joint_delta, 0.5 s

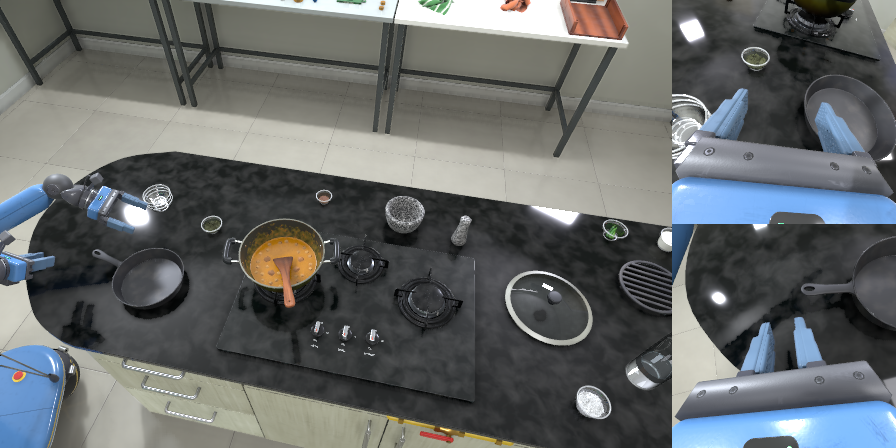R joints -32 14 111 21 -82 156, 504 138 966, 35 64 -68, 87 -49 0, 28. L joints 13 21 88 33 -56 145, 732 268 955, 85 -26 -47, -29 -96 0, 86. Torso joints 650. Base. Camera 1165 -678 1959, 12 63 -77, 98 -17 1

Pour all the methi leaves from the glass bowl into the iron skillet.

R499500500499500501500 L501500500501500500500 B538415567
